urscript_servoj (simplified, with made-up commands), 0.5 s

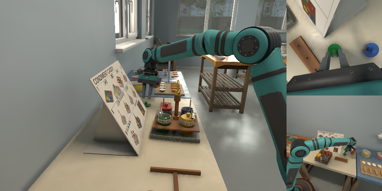R joints 40 23 81 14 82 63, 708 -472 55, 7 25 -97, 96 -26 0, 26. Camera 503 576 408, 20 -93 -31, -98 -21 1
servoj([0.6958, 0.4072, 1.4150, 0.2416, 1.4308, 1.0947])
rq_move(195)

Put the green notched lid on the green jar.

servoj([0.6928, 0.4159, 1.4454, 0.2409, 1.3978, 1.0697])
